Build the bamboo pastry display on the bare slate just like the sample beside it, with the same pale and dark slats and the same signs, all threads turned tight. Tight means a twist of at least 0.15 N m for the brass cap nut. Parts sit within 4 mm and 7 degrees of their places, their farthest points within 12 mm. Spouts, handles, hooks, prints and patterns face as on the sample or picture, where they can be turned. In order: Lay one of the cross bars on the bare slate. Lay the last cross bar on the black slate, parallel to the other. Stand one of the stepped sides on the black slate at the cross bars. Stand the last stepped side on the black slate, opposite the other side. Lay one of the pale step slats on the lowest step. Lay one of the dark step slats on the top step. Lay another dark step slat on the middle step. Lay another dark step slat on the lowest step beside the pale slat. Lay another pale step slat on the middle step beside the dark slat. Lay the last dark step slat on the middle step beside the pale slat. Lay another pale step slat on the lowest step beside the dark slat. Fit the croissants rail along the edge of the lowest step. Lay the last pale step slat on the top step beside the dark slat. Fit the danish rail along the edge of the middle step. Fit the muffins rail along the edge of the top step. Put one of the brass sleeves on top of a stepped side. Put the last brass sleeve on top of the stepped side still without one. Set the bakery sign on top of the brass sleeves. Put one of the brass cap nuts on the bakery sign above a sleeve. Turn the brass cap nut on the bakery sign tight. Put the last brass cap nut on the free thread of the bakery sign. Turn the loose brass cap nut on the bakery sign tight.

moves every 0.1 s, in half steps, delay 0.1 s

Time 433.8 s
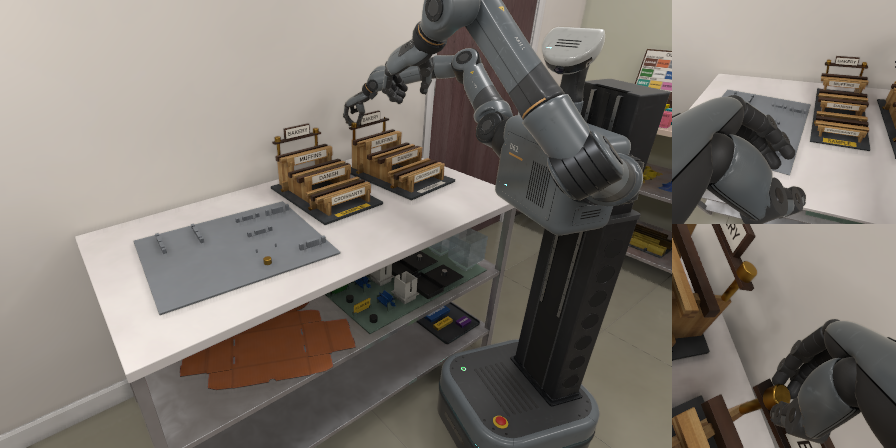C529 R513626702503599514406498535014t513534623i525565624m506563625r486543557e605562635 L536549495529585544591490459030t517476623i526430625m506430624r485430621e596566418

R502498498500502500500
hold
Rt510529488i499487496m500484493
Rt504512497i500495499m500494498
Rt500499500i500501500m500501500
Rt500499500
Rt501499500i500502500m500501500
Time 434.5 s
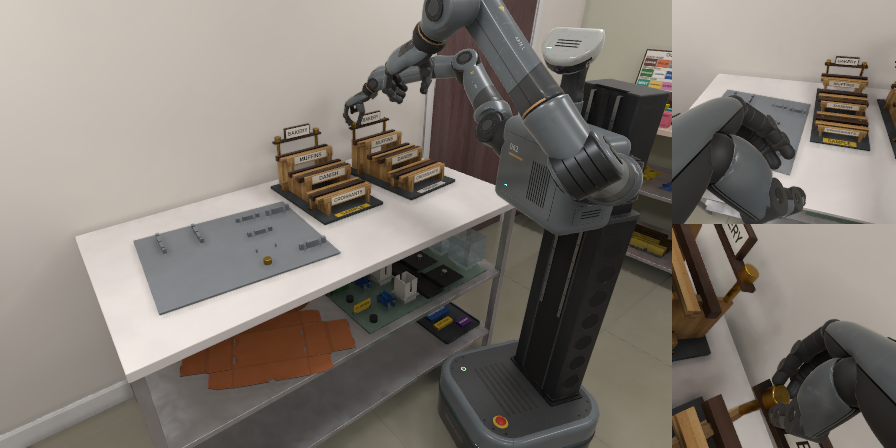C529 R513626702502599514406497534016t513532623i525566624m506564625r486543557e605562635 L536549495529585544591490459030t517476623i526430625m506430624r485430621e596566418

Rt501498500i500502500m500501500
R500500500t501494500i500505500m500504499r500500501
Rt502492500i501507500m500505499r500499505
Rt502495500i500504500r500497507
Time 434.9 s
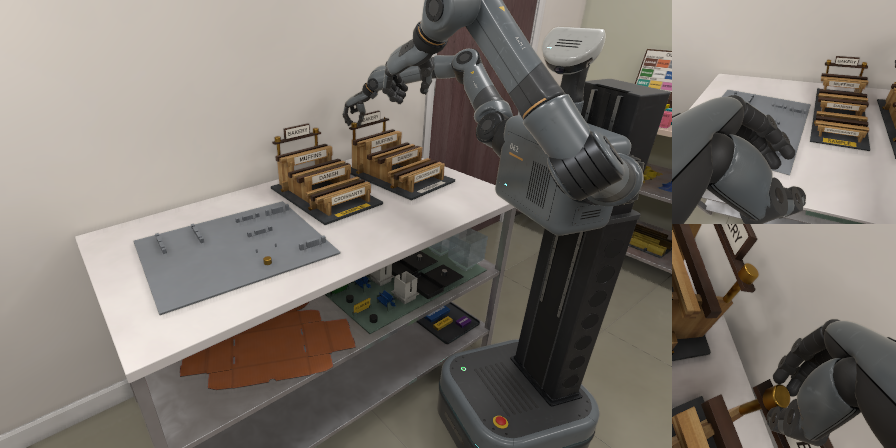C529 R513626702502599514406497534024t514528623i526570624m506567625r486543557e605562635 L536549495529585544591490459030t517476623i526430625m506430624r485430621e596566418

Rt502498500i500501500m500501500r500498507
Ri500497500r500499505
Ri500496500
Rr500500502
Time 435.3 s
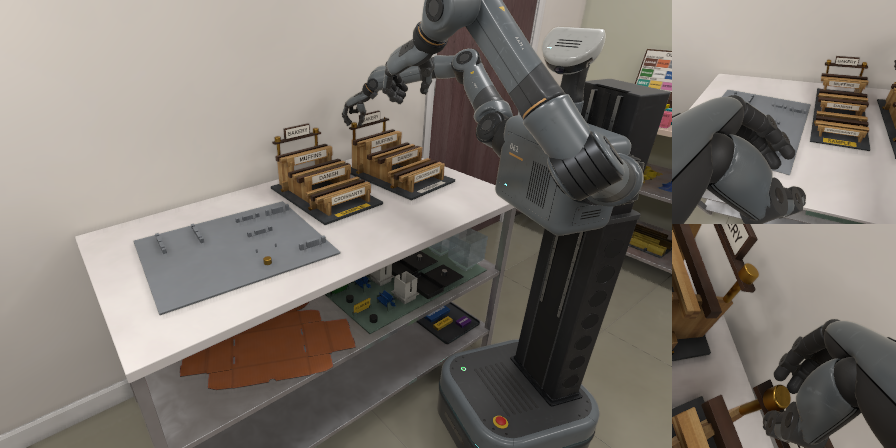C529 R513626702503599514406497534030t516524623i526572624m506569624r487541565e605562635 L536549495529585544591490459030t517476623i526430625m506430624r485430621e596566418

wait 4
R502500500
hold
hold
hold
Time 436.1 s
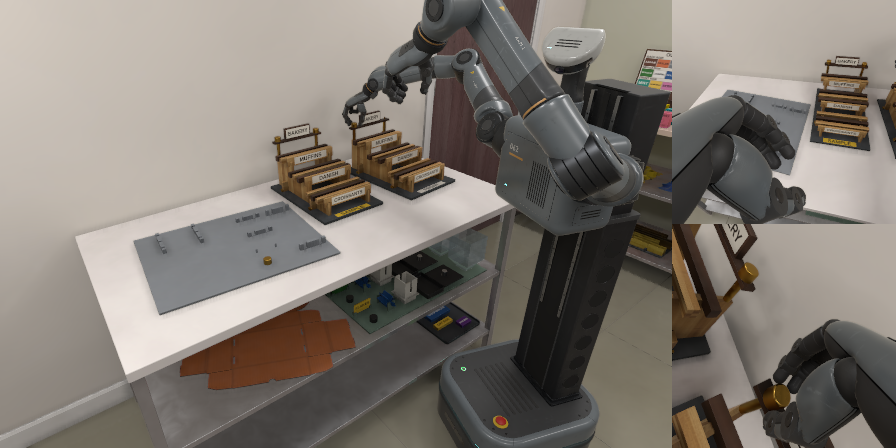C529 R513626702503599514406497535029t516524623i526569624m506569624r487541567e605562635 L536549495529585544591490459030t517476623i526430625m506430624r485430621e596566418

hold
R500496500
R500480500
R499462496t501498500i500502500m500502500
R494450480500498500500
R486450458500496500500m500502500
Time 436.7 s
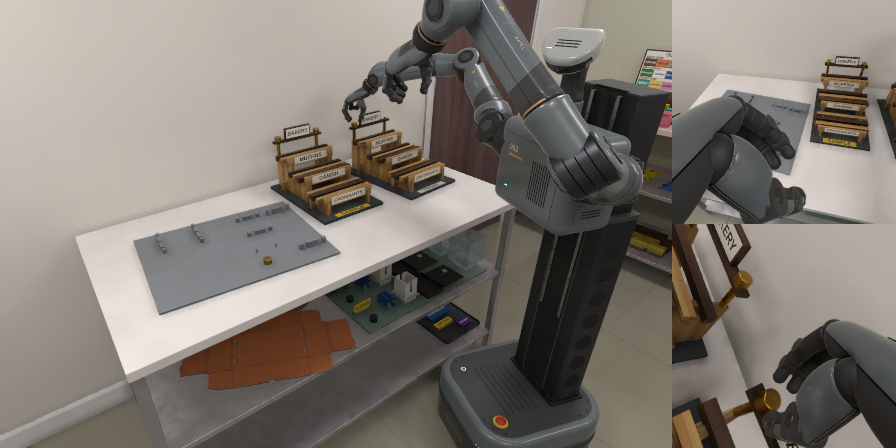C529 R513621701503599514406498534030t517523623i526570624m506570624r487541567e606561635 L536549495529585544591490459030t517476623i526430625m506430624r485430621e596566418

R471470423498492502500
R457494393498488502500
R452514378498486502500
R452526378496486499500
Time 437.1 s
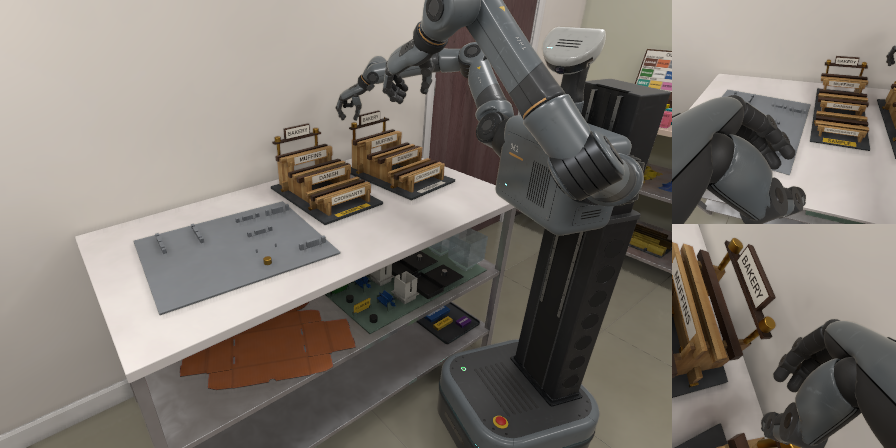C529 R506616683501599513404497528033t517522623i526571624m506571625r487541567e608557632 L536549495529585544591490459030t517476623i526430625m506430624r485430621e596566418

R453530378496486499500
R453532380496486501500
R453532378496486501500
R453530378496486501500e473508501
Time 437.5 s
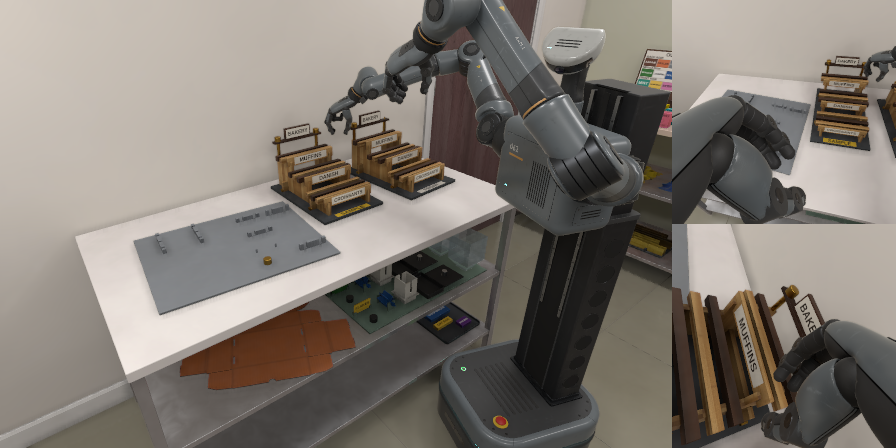C529 R496623657500599511402498518033t517522623i526571624m506571625r487541567e606555631 L536549495529585544591490459030t517476623i526430625m506430624r485430621e596566418

R453530378496486501500
R455530381496486501500
R453532380496486501500
R452530384496486501500
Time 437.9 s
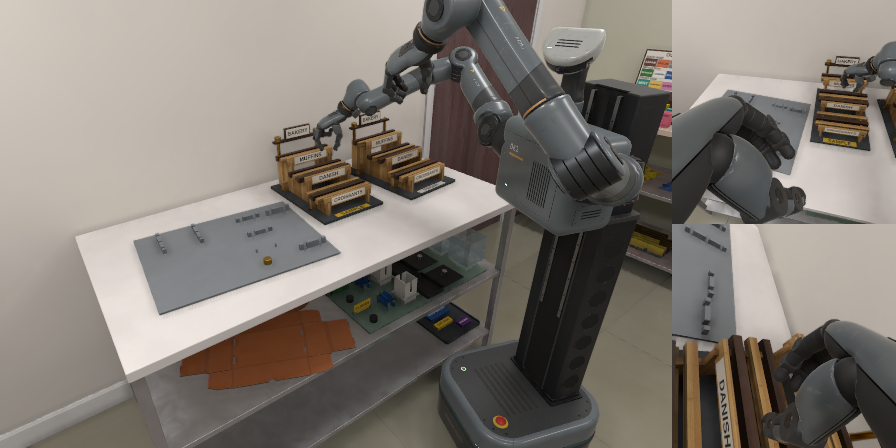C529 R486629631499600509400498508033t517522623i526571624m506571625r487541567e600560633 L536549495529585544591490459030t517476623i526430625m506430624r485430621e596566418

R454530384496488501500
R454530386496488501500e431648519
R452530384498488502500
R452532378498486502500
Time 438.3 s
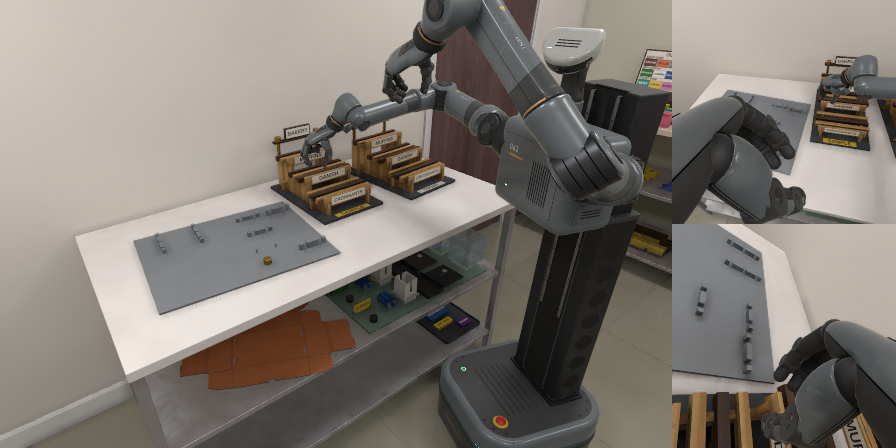C529 R475636606498600507400498499033t517522623i526571624m506571625r487541567e587587639 L536549495529585544591490459030t517476623i526430625m506430624r485430621e596566418

R453532378498486502500
R453530380496486501500
R453532378496488501500
R453532380496488499500
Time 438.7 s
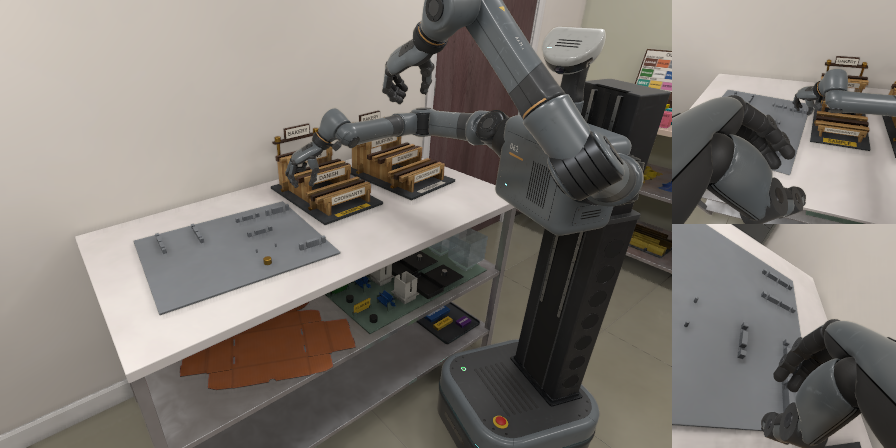C529 R465642579497600504401498488033t517522623i526571624m506571625r487541567e570606630 L536549495529585544591490459030t517476623i526430625m506430624r485430621e596566418

R453532380498486500500
R453532380498486502500
R453534380496486501500
R455534383496486501500
